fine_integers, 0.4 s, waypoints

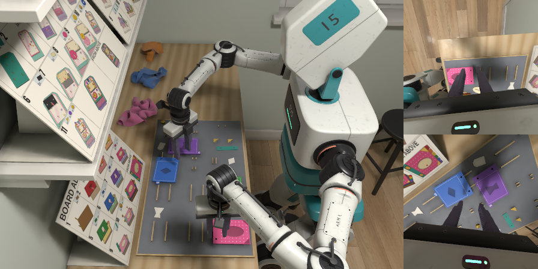R 503 -48 886, -1 0 -100, -65 -76 1, 48. L 377 305 922, 1 0 -100, 100 9 1, 33. Base. Camera 417 828 1863, 1 -70 -71, -100 -2 1
50302,-4811,88625,29443,-10827,-159,4820,37659,30505,92245,21136,23158,24,3255,0,0,0

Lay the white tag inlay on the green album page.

59929,-14462,86114,31178,-3734,30,4820,37662,30508,92237,21141,23163,23,3255,0,-1,-3
